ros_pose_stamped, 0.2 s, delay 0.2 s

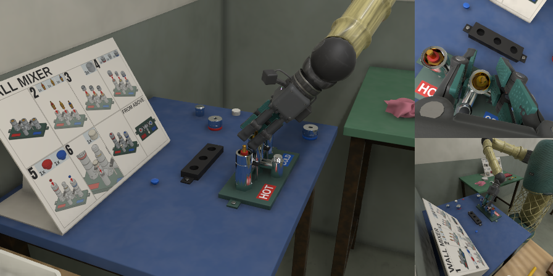R 769 101 957, 61 27 -75, 40 -92 0, 33. Camera 335 876 1390, 52 -73 -45, -82 -58 -1
pose: {position: {x: 0.7688, y: 0.1009, z: 0.9570}, orientation: {x: -0.916, y: -0.191, z: -0.346, w: 0.073}}
gripper: {position: 0.0332}

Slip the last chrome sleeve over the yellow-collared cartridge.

pose: {position: {x: 0.7691, y: 0.1006, z: 0.9560}, orientation: {x: -0.916, y: -0.190, z: -0.345, w: 0.073}}
gripper: {position: 0.0443}
